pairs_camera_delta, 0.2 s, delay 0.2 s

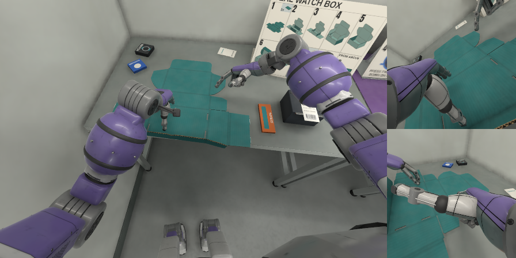R 142 -133 601, -31 77 56, -64 -61 47, 50, tips 118 10 60, 29 110 121, 5 40 64, -10 37 59. L -92 -56 577, 0 50 87, -14 86 -50, 96, tips 15 12 123, 21 -104 125, 4 -107 125, -13 -107 121. Base. Head -6 60. Camera 1389, 0 -50 -87

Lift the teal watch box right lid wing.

R: position x=+0 y=+0 z=+0 grip=-8 thumb thumb_x=+5 thumb_y=+9 thumb_z=-17 index index_x=+0 index_y=+1 index_z=+0 middle middle_x=+0 middle_y=+0 middle_z=+0 ring ring_x=+0 ring_y=+0 ring_z=+0 | L: position x=+1 y=+18 z=+35 rotation rx=+0.7 ry=+0.0 rz=+0.0 thumb thumb_x=+0 thumb_y=+0 thumb_z=+1 index index_x=+0 index_y=-2 index_z=+0 middle middle_x=+0 middle_y=+0 middle_z=+0 ring ring_x=+0 ring_y=+0 ring_z=+0
